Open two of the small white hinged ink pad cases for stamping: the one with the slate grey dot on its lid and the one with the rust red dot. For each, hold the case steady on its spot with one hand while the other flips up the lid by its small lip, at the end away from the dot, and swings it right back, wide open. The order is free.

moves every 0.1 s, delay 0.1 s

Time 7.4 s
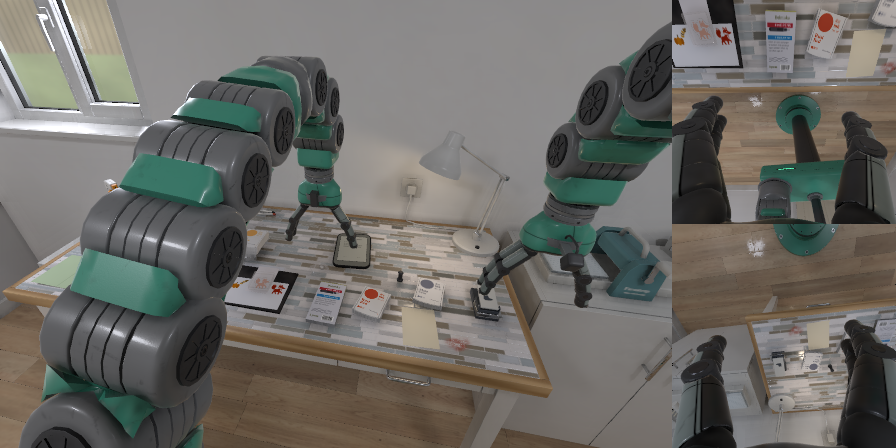C532 R576597345500600500404500528126t500425646i512574647m488574647e563511285 L486605398500600500596500472126t500575645i512426647m488426647e468526338

hold
Rt500498499i500503499m500503499
Rt500490494i500510495m500510495
Rt500481487i500520488m500520488
Rt500477483i500524484m500524484
Rt500482485i500519486m500519486
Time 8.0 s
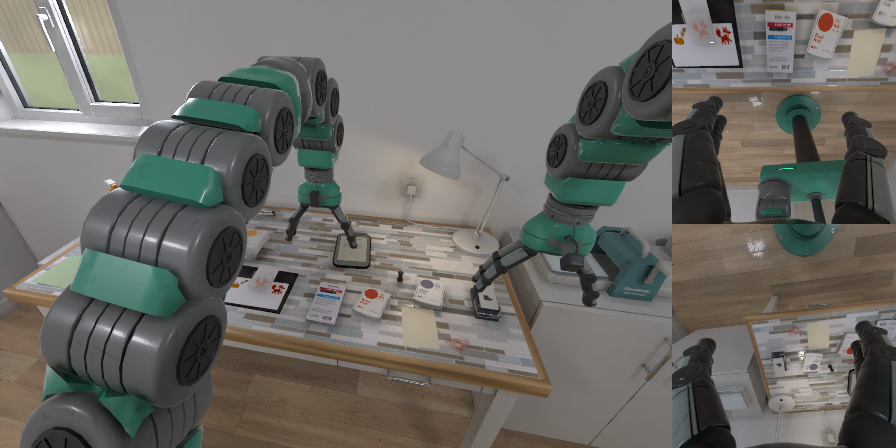C532 R576597345500600500404500528126t500408634i512591637m488591637e563511285 L486605398500600500596500472126t500575645i512426647m488426647e468526338

Rt500490491
Ri500505496m500505496
hold
Lt500499500i500501500m500501500
R498502503501502500500 L501502500500503500500t500494500i500506500m500506500
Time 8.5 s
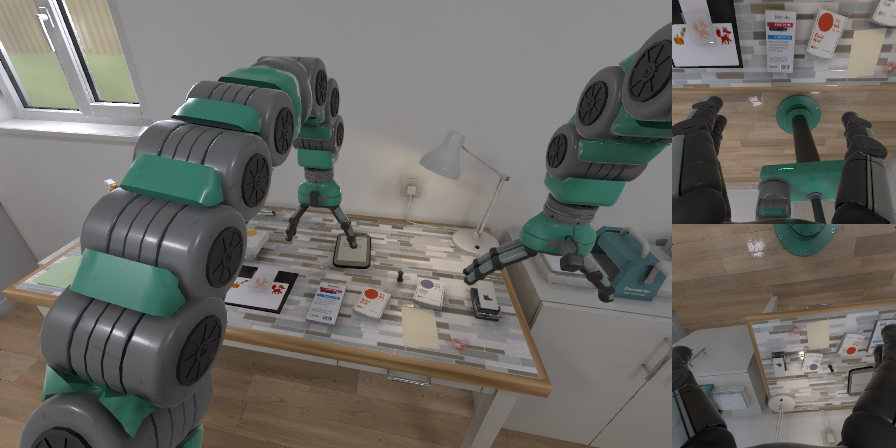C532 R576597345500600500404500528126t500398626i512601629m488601629e563511285 L486605398500600500596500472126t500575645i512426647m488426647e468526338

R496505509501504500500 L502505501501509499500t500488500i500512500m500512500
R491511519503509501500 L504510502502518498500t500489500i500511500m500511500
R486516529505514502500 L505515502503528498500t500491500i500509500m500509500
R483520535506517503500 L507519503505535498500t500497501i500503501m500503501
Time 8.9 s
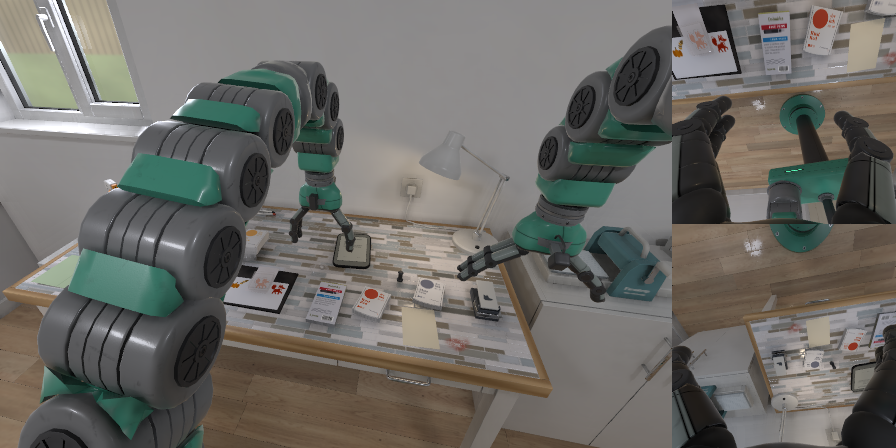C532 R572601353499600504408498540126t500398626i512602629m488602629e561513290 L488609399502600502586499449106t500562646i512439647m488439647e467527338

R481522538506519503500 L508521503505538498500t500504500i500501500m500501500
R480522540507520503500 L508521503506539498500t500501499i500502499m500502499
R480523540507520504500 L509520503507539499500t500497499i500502499m500502499
R480523540508519505500 L508521503507538499500t500496500i500502500m500502500
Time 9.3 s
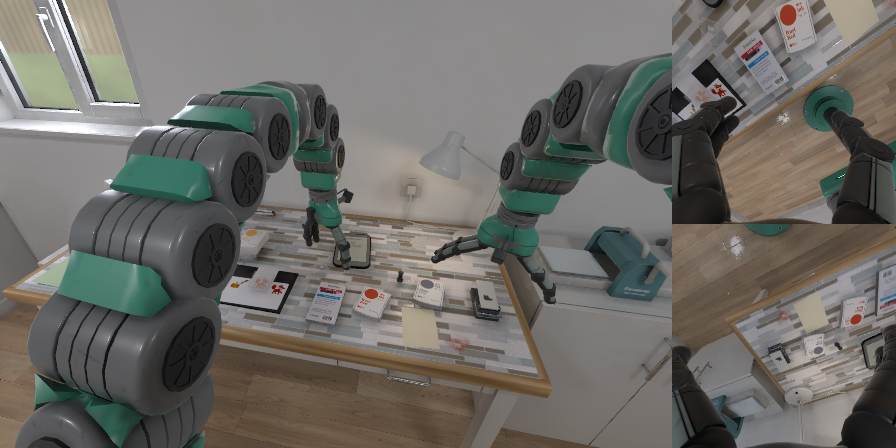C532 R565609367497599511421491561126t500398625i512602629m488602629e556518303 L491617400507600507551503414104t500563646i512442647m488442647e466529338

R480522540508519505500 L508522503507539500500t500486501i500509501m500509501
R480521540508520505500 L508521503508539500500t500499500i500499500m500499500
R481522540507520506500 L508522503509538501500i500498500m500498500
R481523540507519506500 L508522502509538501500
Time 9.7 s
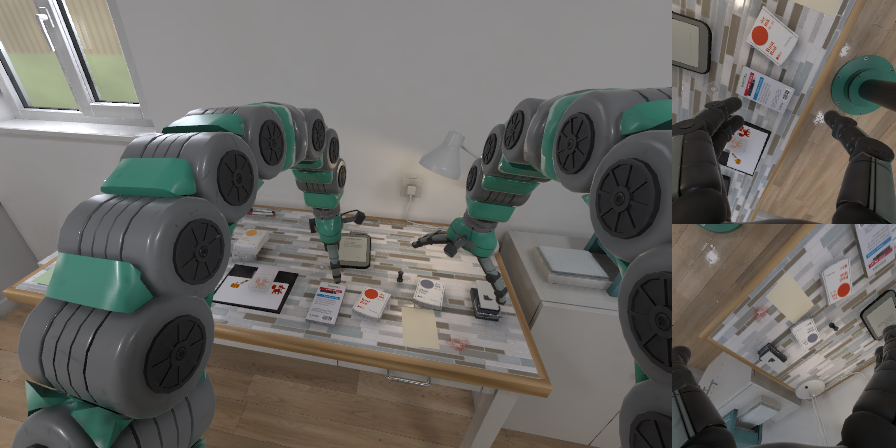C532 R556621387495598521445479581126t500398625i512602629m488602629e552525315 L495628401513598513489514402096t500557646i512444647m488444647e463533339

R480522540507519507500 L508521503509538502500
R480522540507519507500 L507522503509538503500
R481523540506519508500 L508522503510538503500
R480522540507519508500 L508522503511538503500
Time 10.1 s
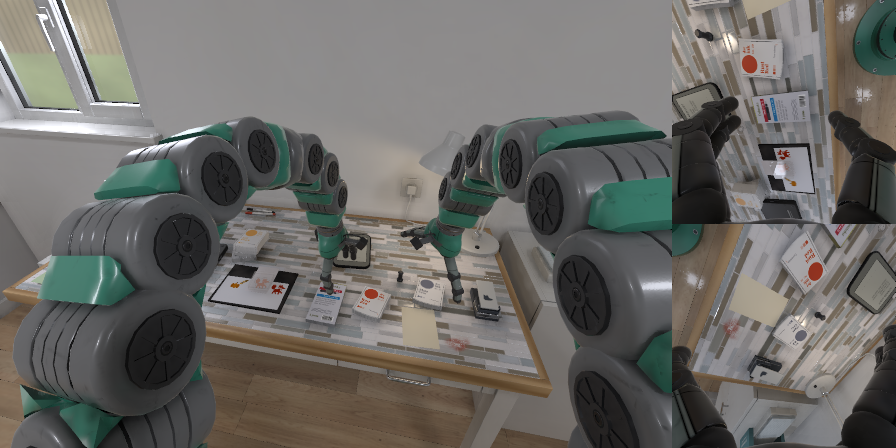C532 R548630404492595531472468591126t500398625i512602629m488602629e547534327 L498637403518597518438525426100t500559646i512442647m488442647e460538342

R480523539506518508500 L508521503512538503500
R480523540506518509500 L507522503512537504500
R481522540507518510500 L508522503512537505500
R481522540507518510500 L508522503513537506500
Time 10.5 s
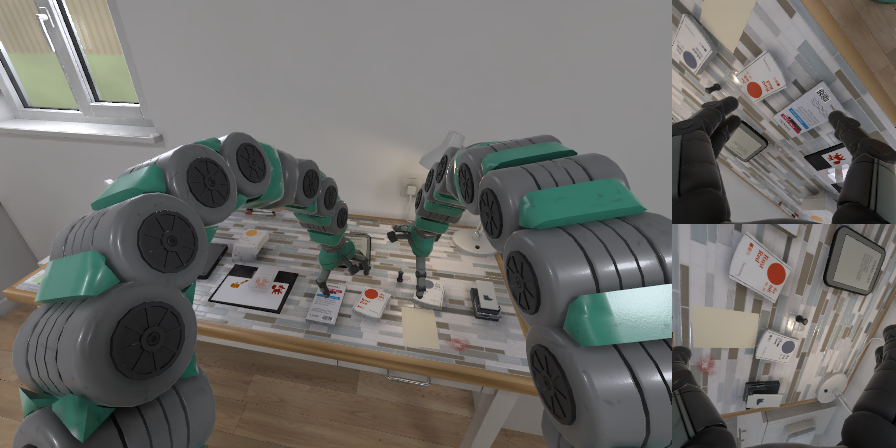C532 R540640421490591539501461592126t500398625i512602629m488602629e543544339 L502646404523594523408529475100t500559646i512442647m488442647e457545344

R481522540506518510500 L508521503513537506500
R481523537505517510500 L509521504513534506500
R482524534504516511500 L512521505513531506500
R484523522501512510500 L518520507510524505500
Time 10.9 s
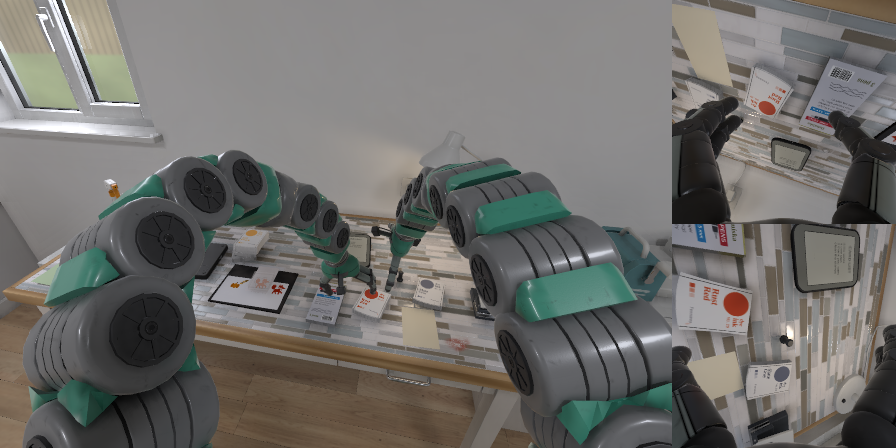C532 R533649435489588546526458587126t500398625i512602629m488602629e539556350 L506654406527592527405521523100t500559646i512442647m488442647e456552348

R487526506497507508500 L524517511507515504500
R491521497495504506500 L524513511504507503500
R494515494495501503500 L519509508
R498509495497500502500 L511505505501500501500
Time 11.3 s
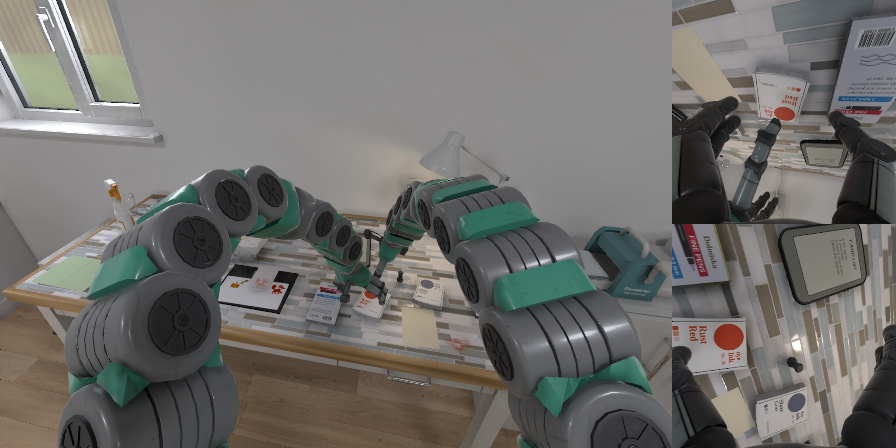C532 R528659438484589542539466586126t500398625i512602629m488602629e539562355 L516661410528591530411513543100t500559646i512442647m488442647e465558352

L504501503
hold
R500500500
hold
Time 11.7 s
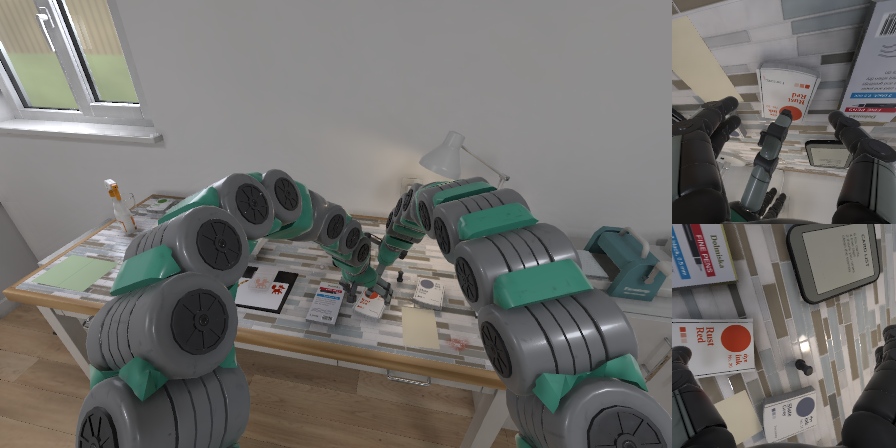C532 R528660437483589542539467586126t500398625i512602629m488602629e540562355 L517662411527591530411513543100t500559646i512442647m488442647e466558352

R499503497499500500500 L500502500
R497507493498500500500 L500507499500500501500
R495512489497500501500 L500513497501500502500
R493516484496500502500 L500517496501500503500
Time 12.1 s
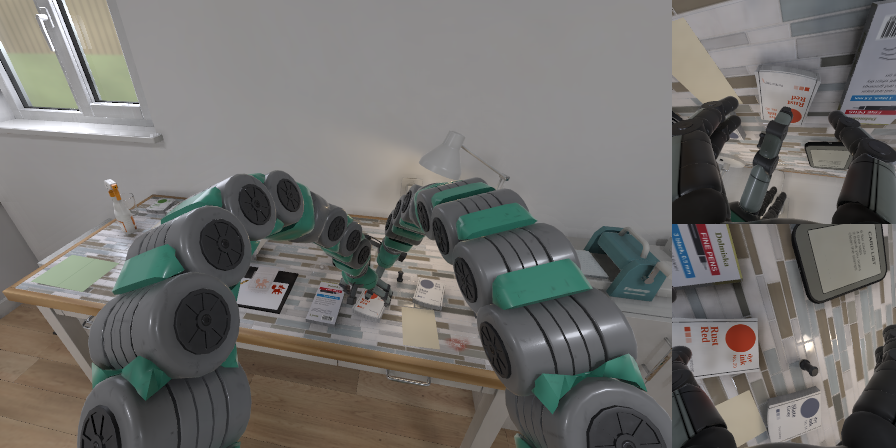C532 R526664433482590539540471587126t500398625i512602629m488602629e539563355 L517665410525592531410510543100t500559646i512442647m488442647e468559352

R492518483496499502500 L499519496501500503500
R492517485496499501500 L500520496502500503500
R494517488497500501500 L500519497
R497516492 L501515500501499502500t500498500
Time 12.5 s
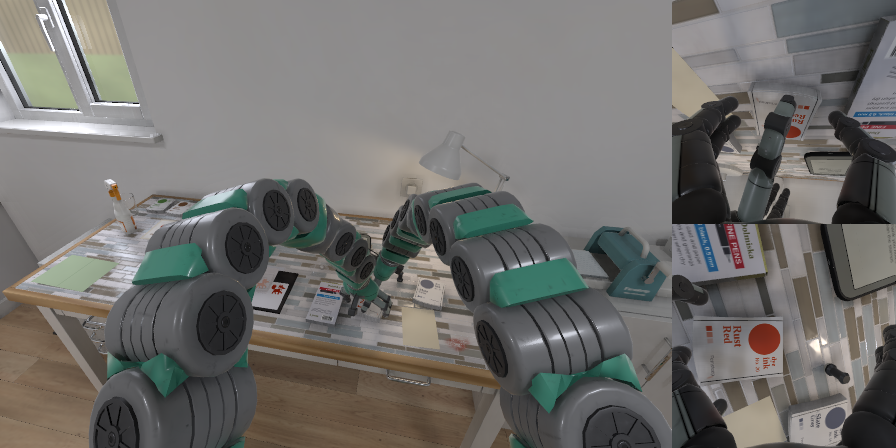C532 R523671427480592535540475588126t500398625i512602629m488602629e538565355 L517673409522592533410506543100t500559646i512442647m488442647e474562353

R499514496499500500500 L502510503t500492500i500505500m500505500
R500510498 L502507502501500502500t500488500i500511500m500511500
R500506501 L501504501t500490500i500511500m500511500
R502502505 Lt500500501i500501500m500501500
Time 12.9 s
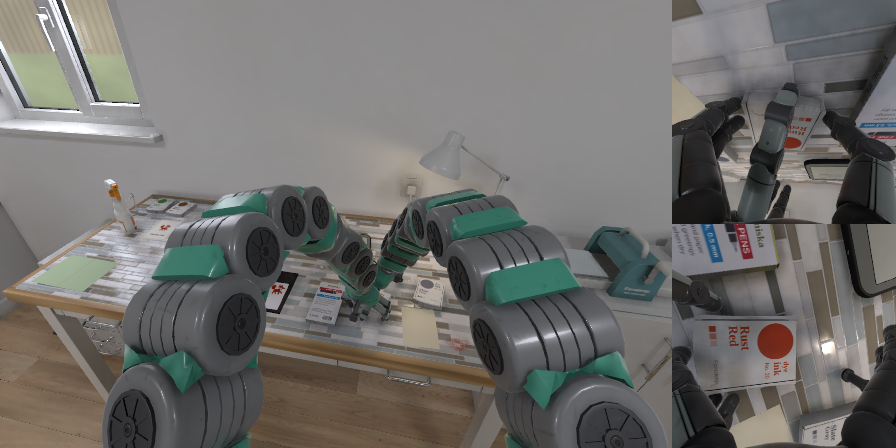C532 R523675427480592534540476588126t500398625i512602629m488602629e538568356 L518676409520592534410504543082t500550646i512451647m488450647e478564354

R503498506 Lt500493500i500505500m500506500
R502495504 Lt500482499i500512500m500513500
R501491501 Lt500475497i500518499m500519499
R501488501 Lt500477497
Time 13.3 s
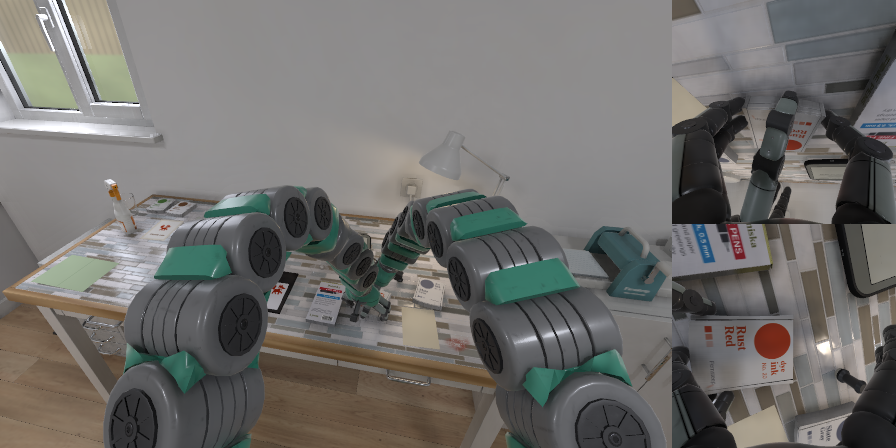C532 R524672428480592534540476588126t500398625i512602629m488602629e539567356 L518676410520592534410504543079t500548646i512452647m488451647e478564354

R502483502502501500500 Lt500476497i500519499m500520499
R503478502504502501500 L499500500t500479498i500518499m500519499
R505473503508503501500 Lt500481498i500516499m500517499
R509469506511505501500 Lt500483498i500514499m500515499
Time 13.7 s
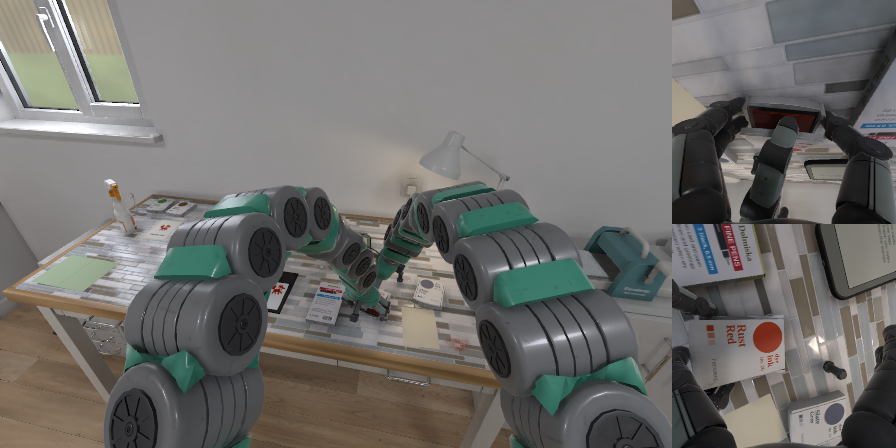C532 R526662430481588543544469584126t500398625i512602629m488602629e540561352 L518676410520592534410504543079t500548646i512452647m488451647e478564354

R512465510514506502500 Lt500484498i500513499m500514499
R514466514515506503500 Lt500486499i500512499m500513499
R511477511512504502500t500501501 Lt500486499i500510499m500511499
R505489507 Lt500487500i500509500m500510500
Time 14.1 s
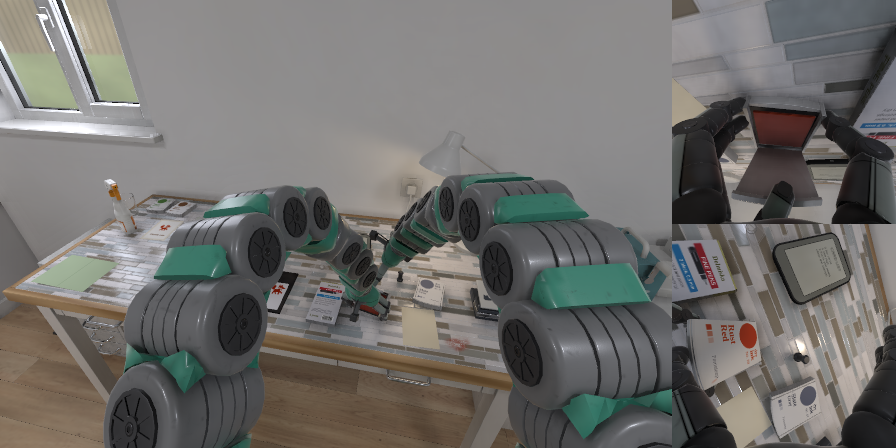C532 R531651434481579558550457575126t500398625i512602629m488602629e546554345 L518676410520592534410504543079t500549645i512453647m488452647e478564354

R500497502502501499500 Lt500488500i500508500m500509500
Lt500489500
Lt500490500i500507500m500508500
hold
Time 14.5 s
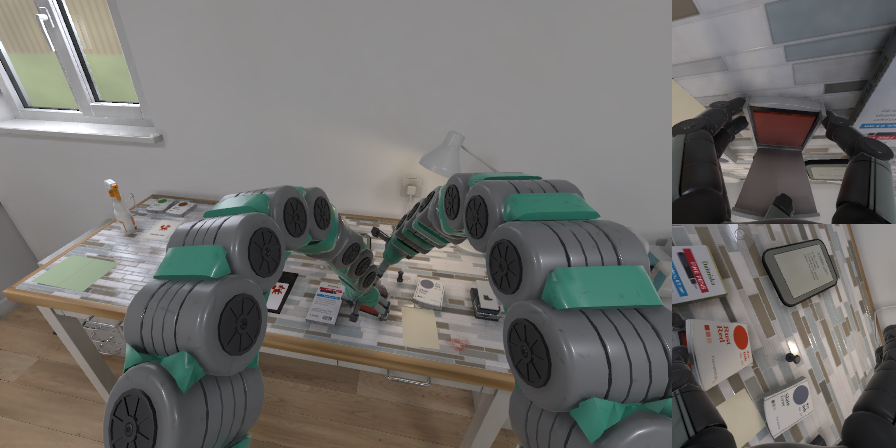C532 R531650435482578559551456574126t500398626i512602629m488602629e546554345 L517676410520592534410504543080t500549646i512452647m488452646e478564354

R505494505504501501500
R512484513511504503500 L500500500500499500500t500489500
R517480519514506504500 L500500500500498500500
R518484526512504503500 L500500500500497500500
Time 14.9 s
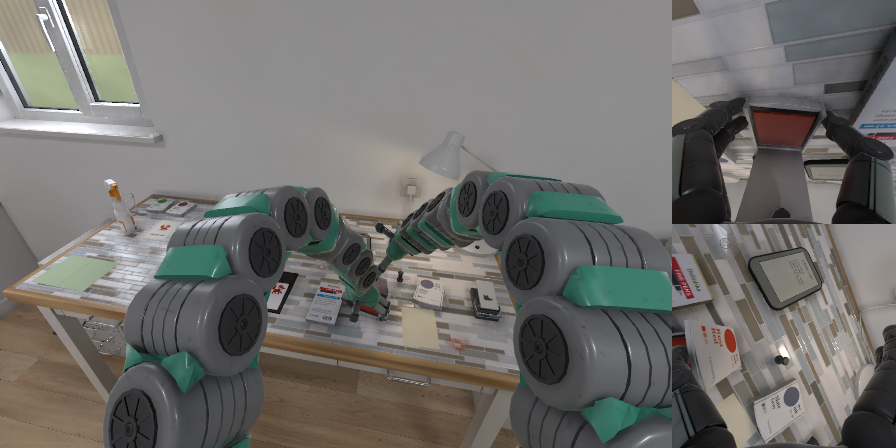C532 R536643441483568571556447564126t500398626i512602629m488602629e554554343 L518676409519592534409504541080t500549646i512452647m488452646e478564353

R517489533510501502500
R516498537509499502500 L500500501500498500500
R516505538508499502500 L500500501500498500500
R516513534508500502500
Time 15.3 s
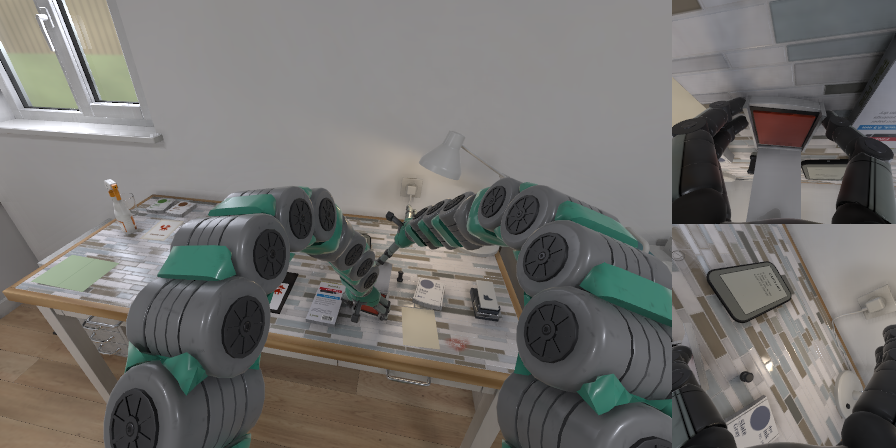C532 R543642457480559578557442558126t500398626i512602629m488602629e563564349 L517676410518592535408504538080t500549646i512452647m488452646e480564353

R516519531508501502500e510545512 L500500500500499500500
R514527523507502502500e503549507
R510529517507501502500e496549502
R507528511506501501500e491545499
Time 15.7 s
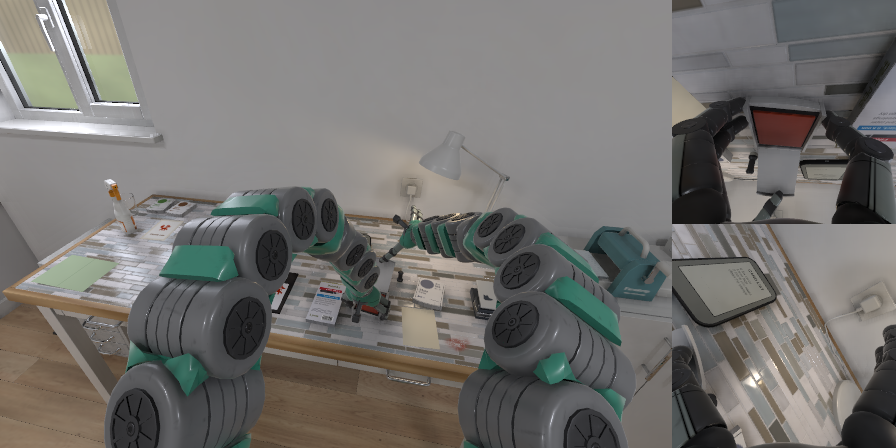C532 R548653466479552583559440553126t500398626i512602629m488602629e566583354 L517676410518592535408504538080t500549646i512452647m488452646e480564353

R505523506505501501500e488537497
R503516503504501500500e490526497
R501513502503501500500e493518499
R499507501e496510499
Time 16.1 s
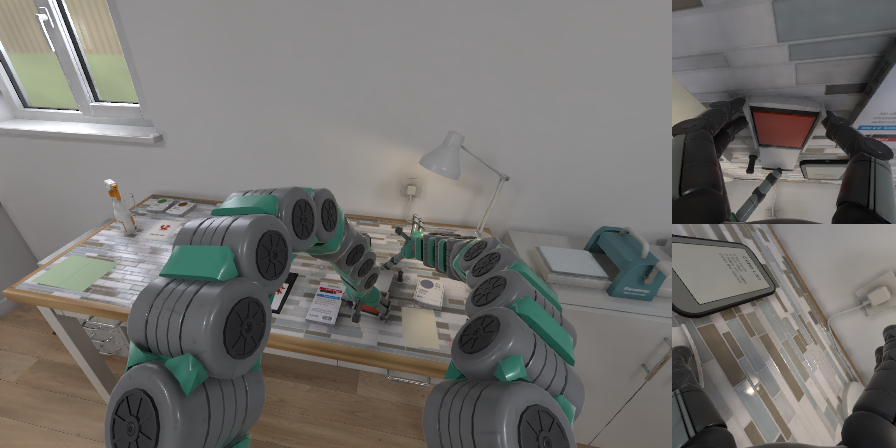C532 R550659467480548585560438550126t500398626i512602629m488602629e562594353 L517676410518592535407504538080t500549646i512452647m488452646e480564353

R499502501501500500500e497505499
R499499501501500500500e499502499
R499500500
hold
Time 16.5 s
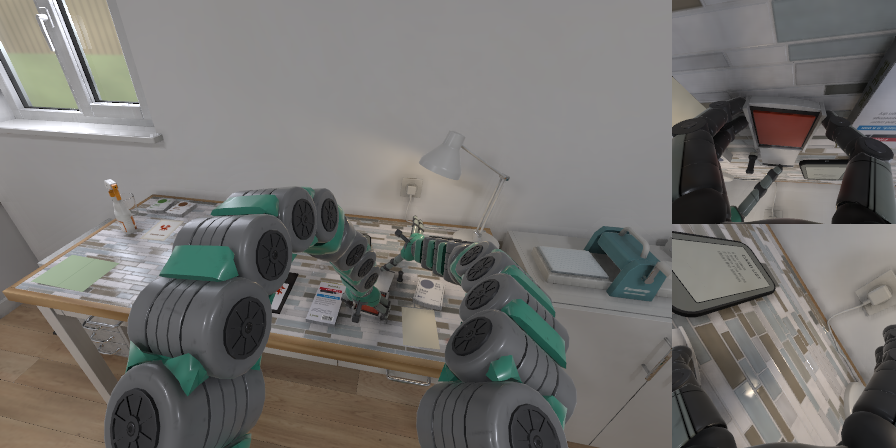C532 R550660467480547586560437549126t500398626i512602629m488602629e562595353 L517676410518592535408504538080t500549646i512452647m488452646e480564353

Lt500491500i500506500m500507500
R500498500 Lt500497500i500502500m500502500
R500496500 Lt500501500i500499500m500499500
R500493500 Lt500501500i500499500m500499500
R500490500 L500499500t500502500i500498500m500498500
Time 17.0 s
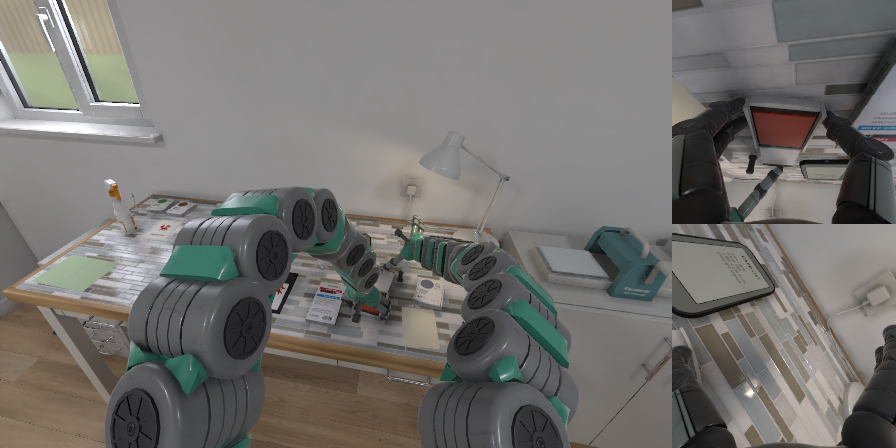C532 R550659467480547586560437549126t500398626i512602629m488602629e562593353 L517676410518592535407504538083t500550646i512451647m488450646e480564353

R500489500 L499495498t500502500i500497500m500497500
R501488500 L498490497t500506500i500494500m500494500
R502488500 L497483495t500508500i500492500m500493500
R501487500 L498477493t500506500
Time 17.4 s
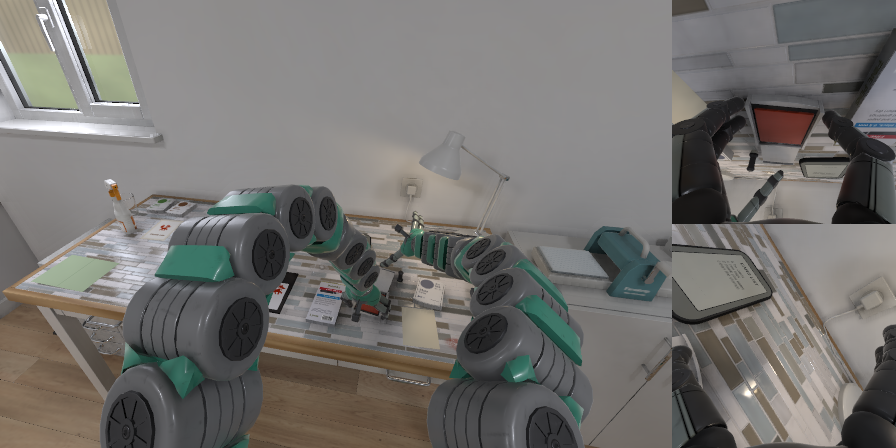C532 R550654467480547586560437549126t500398626i512602629m488602629e564589353 L517673409518592535408504538091t500555646i512447647m488446647e479560351

R500487500 L505477494499500499500
R501488499499500500500 L515480498
R506491496497499498500 L526485503499501498500
R511493492494498496500 L533491505499502498500
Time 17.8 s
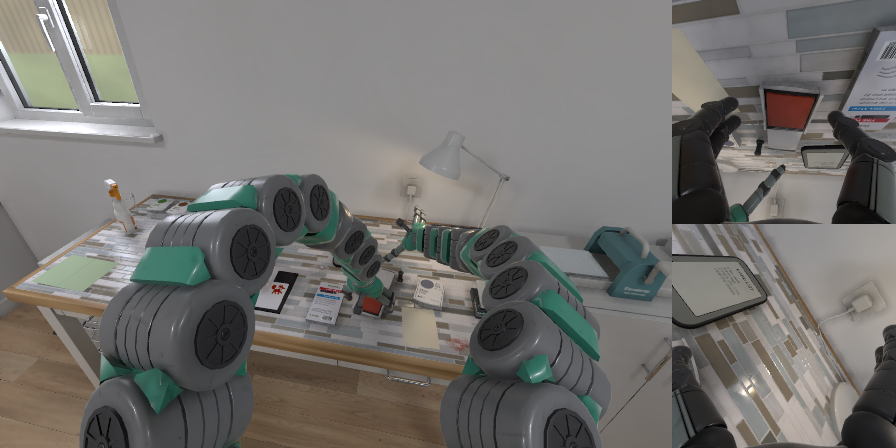C532 R550649467480548585560437549126t500398626i512602629m488602629e567583353 L521664407519592535408505538099t500559646i512442647m488443647e479556348

R515496489492497495500 L534495505499501498500
R517502486490497495500 L529496506499501498500
R519504486489497495500 L524498504500501498500
R519506485489496495500e501480505 L522498504500500498500
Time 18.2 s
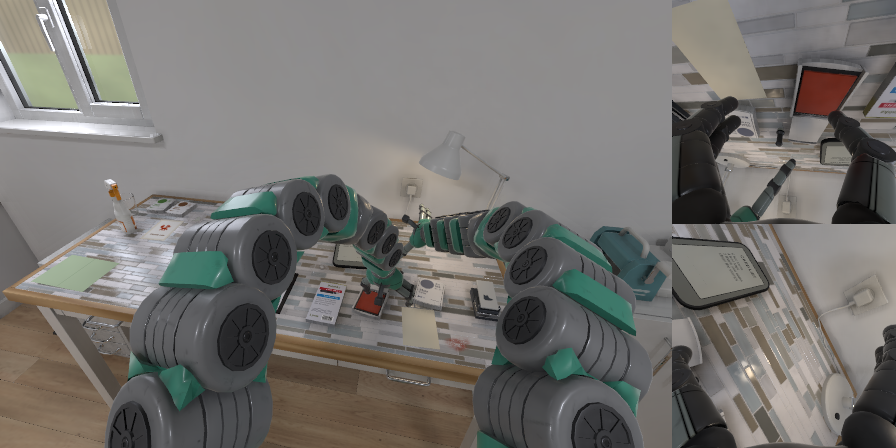C532 R557648461482560578553439559126t500398626i512602629m488602629e570570355 L535661409523592532409509540100t500559646i512442647m488442647e486559349

R519505486489497494500e502486503 L522496505500500498500
R523505482486496493500e503486502 L528495506500501498500
R532508475481494491500 L541495507500501497500
R532514470479493492500 L546496510500501497500
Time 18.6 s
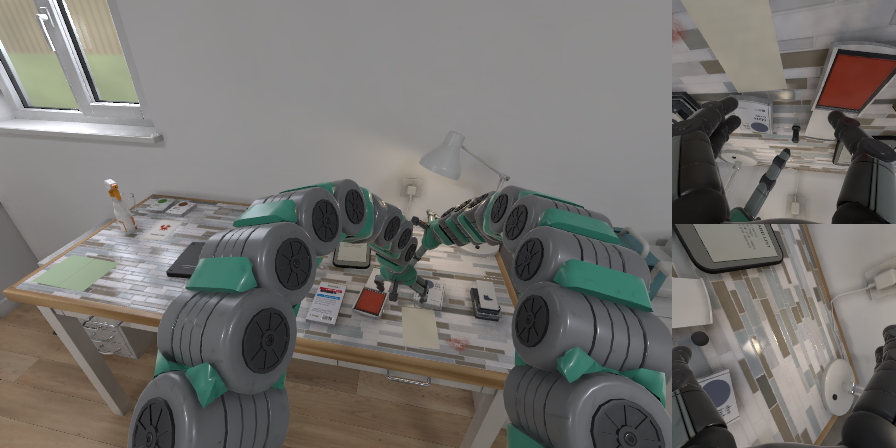C532 R568651453485576563543448574126t500398626i512602629m488602629e571564355 L548659412526591531409512541100t500559646i512442647m488442647e495561350

R522520471480495496500t500500499 L543502510500501498500
R509520478484497500500 L532504509
R501517485489498502500 L519508506501501500500
R497511492494499502500 L508507503
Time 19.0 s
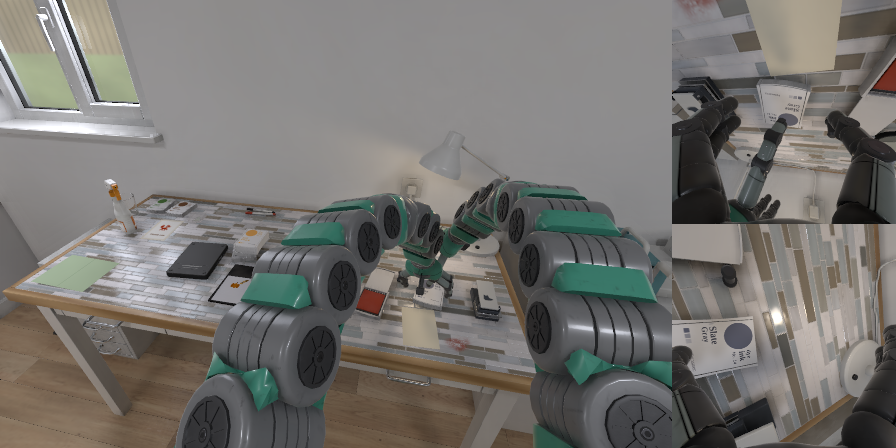C532 R573659442484589543538465586126t500399626i512602629m488602629e574566358 L562661415528591530410514542100t500559646i512442647m488442647e507568351

L503503501501500500500
hold
R500500501
hold
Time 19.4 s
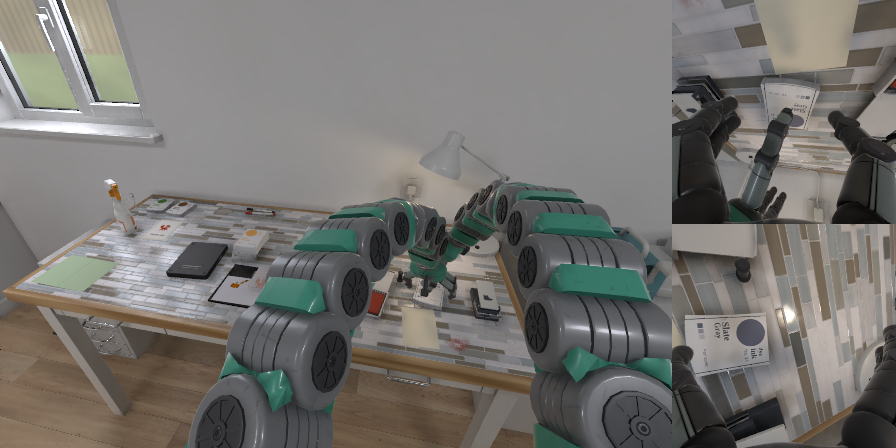C532 R573660442483589541538467586126t500399626i512602629m488602629e574566359 L563662415528591530410513542100t500559646i512442647m488442647e508569351

R500500500
R500501499 L500501500
R499505498499500501500 L501506502501500501500
R497511495497500502500 L502512503501500503500
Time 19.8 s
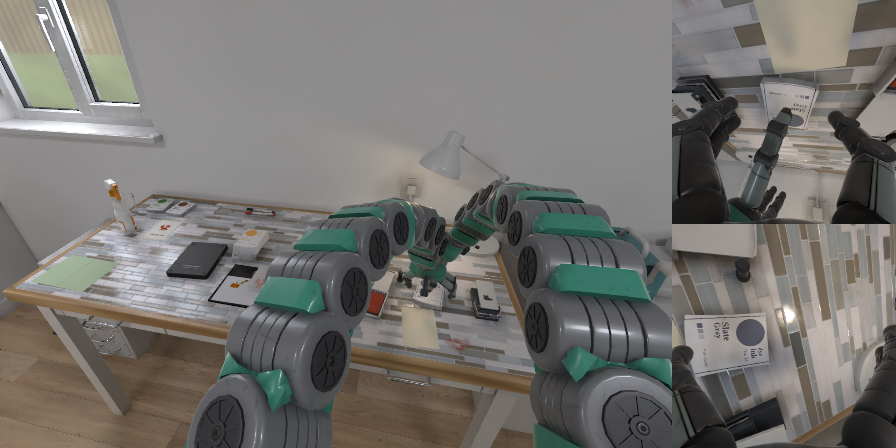C532 R573661441483589541538467586126t500399626i512602629m488602629e574567359 L563662415528591531410513542100t500559646i512442647m488442647e508570351

R495518492495500502500 L502520505501500504500
R495522490495499502500 L502525507502499504500
R496522491496499502500 L503524507502499504500
R497519493497500502500 L503518505502500503500t500497500i500503500m500503500
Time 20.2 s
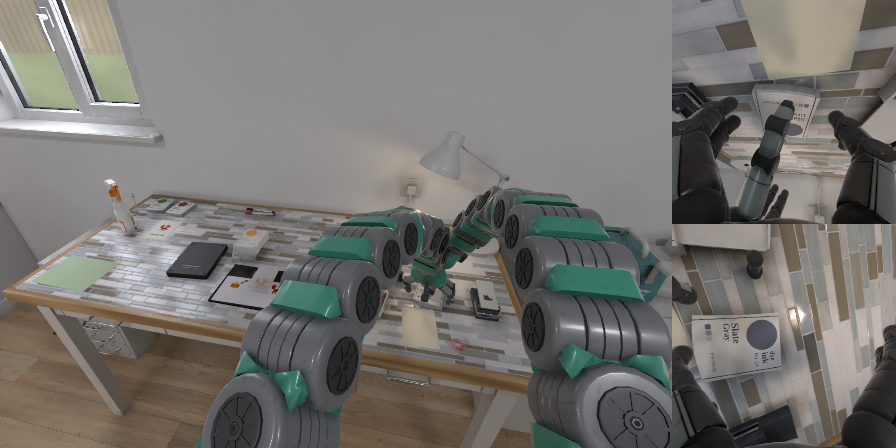C532 R571670437480591535538475589126t500399626i512602629m488602629e575571361 L564672418522592533409507541100t500559646i512442647m488442647e514577352

R498514496 L502513504502500502500t500491500i500508500m500509500
R499510498 L501510502t500490500i500506500m500506500e506511498
R499505499 L501506501501500501500t500494500m500504500e503508498
Lt500504500i500502500m500502500
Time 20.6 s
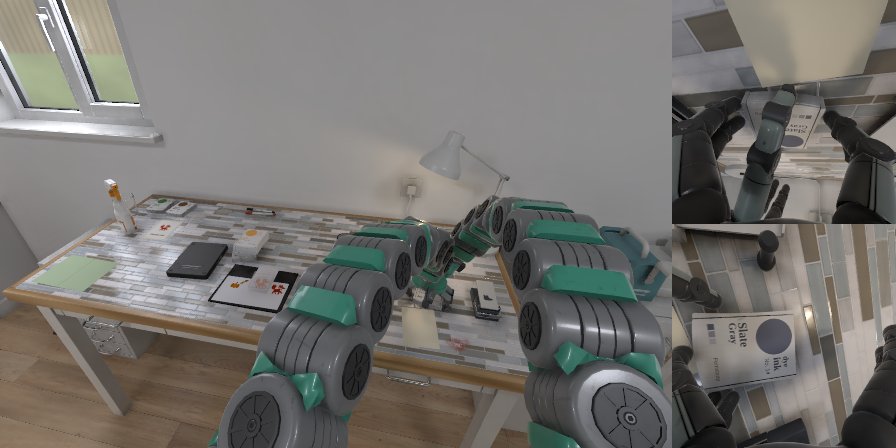C532 R570675436479592534539476589126t500399626i512602629m488602629e575574362 L565676419520592534409504542085t500550646i512448647m488449647e517581352

Lt500500499i500505500m500505500
Li500505500m500505500
Lt500496500i500505500m500504500
Li500503500
Lt500488500i500509500m500509500
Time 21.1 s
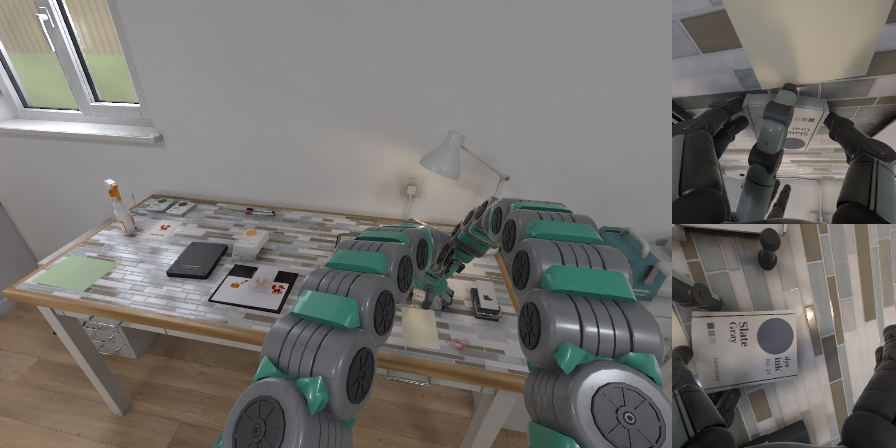C532 R570675436479592534539476589126t500399626i512602629m488602629e575574362 L565676419520592535409504542082t500551645i512452646m488452646e517581352

R501500503 Lt500480499i500515500m500516500
R503500506 Lt500480498i500515499m500516499
R503497505 Lt500481499i500515499m500516499
R502493503t500499500 Lt500483499i500513499m500514499
R501490502 Lt500485499i500512499m500513499
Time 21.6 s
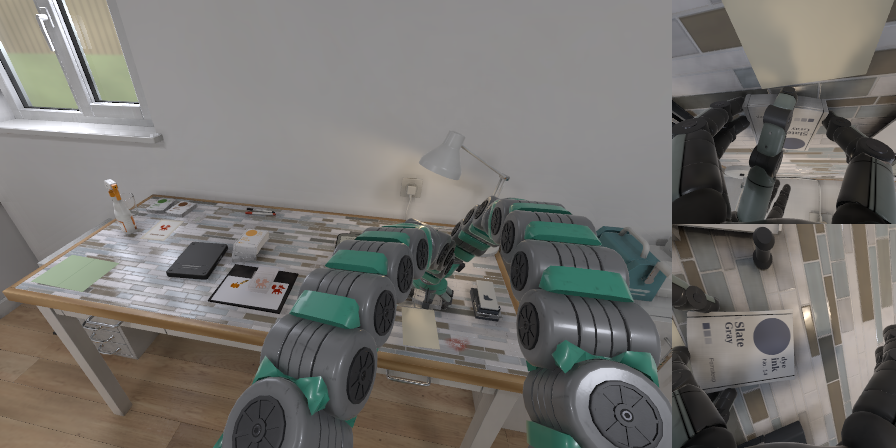C532 R570674437479592534539476589126t500398625i512602629m488602629e576574362 L565676420520592535409504542079t500549645i512453647m488453647e517581352

R501486503501500500500 Lt500487500i500510500m500511500
R503480503504501500500 Lt500488500i500509500m500510500
R506474503507503500500 Lt500490500i500508500m500509500
R508468505511505501500 Li500507500m500508500
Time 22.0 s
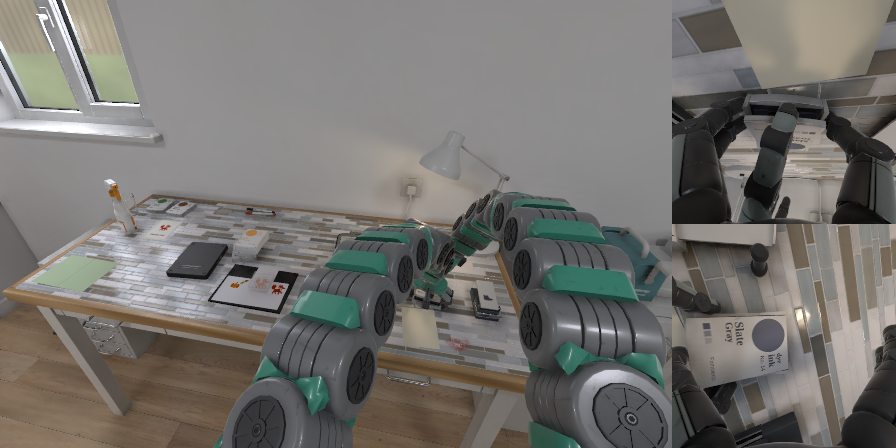C532 R572665438480590539541472587126t500397625i512602629m488602629e576568359 L565676420520592535409504542080t500550645i512453647m488453647e517581352

R510465507514505501500t500502501 Lt500491500
R513465511516505502500
R515464516519506502500
R517469519521506503500t500502501
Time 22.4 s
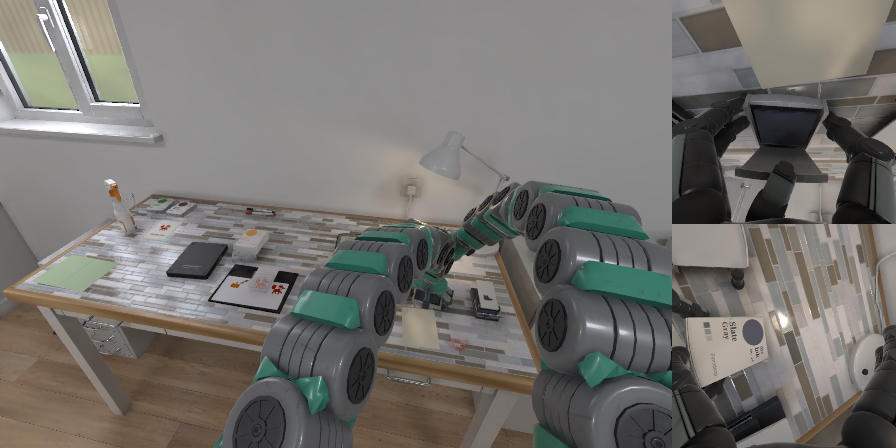C532 R577650443481578559549455575126t500398625i512602629m488602629e580561350 L565676420520592535409504542080t500550645i512453647m488453647e517581352

R517473521522505503500e525507482
R519478527518504503500t500499500
R521485532513503502500t500499500
R520495536511502502500
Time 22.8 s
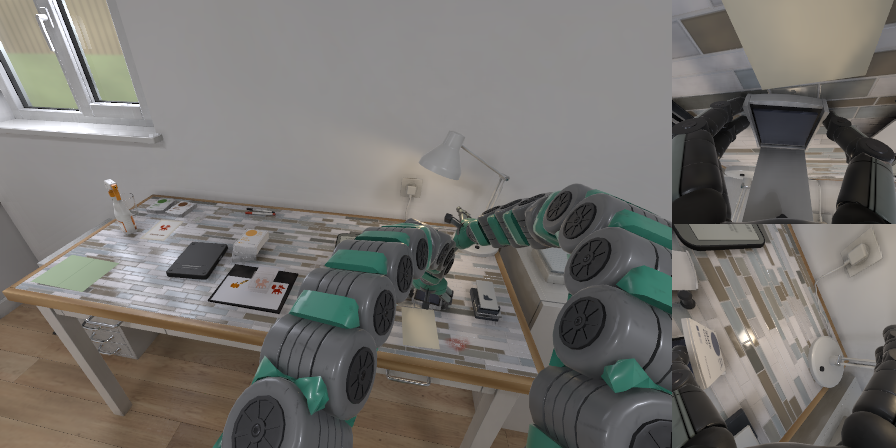C532 R583641453482562576554441560126t500398626i512602629m488602629e588566347 L565676419520592535409504542080t500550645i512453647m488453647e517581352

R519505536509501502500
R518514533509501501500
R516519529509502501500
R514526523509502501500
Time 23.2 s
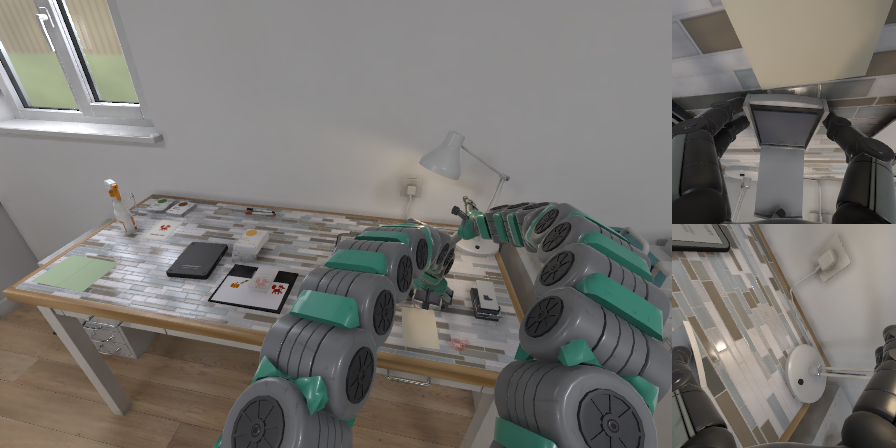C532 R591643467481552583556436553126t500398626i512602629m488602629e589582355 L565676419520592535409504542080t500550645i512453647m488453647e517581352

R510528517508501501500e489549512
R507526511507501501500e490543508
R505523507506501501500e490537505
R501517504505501501500e492527503
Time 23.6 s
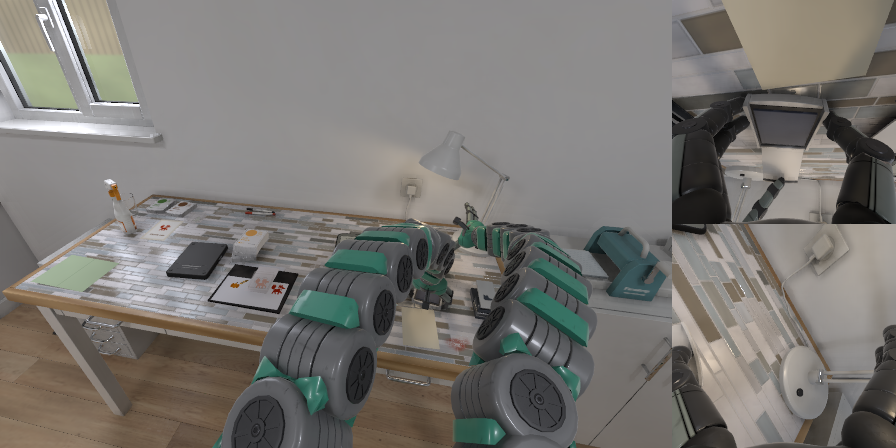C532 R596655474481543588558432545126t500398626i512602629m488602629e585600360 L564676419520592535409504542080t500550645i512453647m488453647e517581352

R501514502503501500500e495519502
R501507501502500500500e498510501
Re500504500
hold
